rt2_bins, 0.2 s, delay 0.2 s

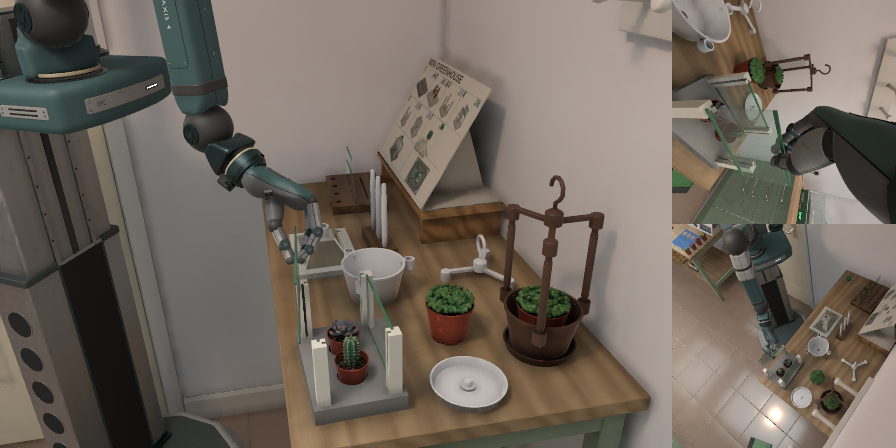R 562 -121 232, 31 -54 -78, 89 45 3, 0, tips 15 40 125, 24 53 125, 6 54 126. Base. Camera 940 -798 652, -37 82 -43, 92 39 -5

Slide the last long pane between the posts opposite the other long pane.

0 132 129 126 110 117 139 255 128 128 128 128 128 128 128 128 128 128 128 128
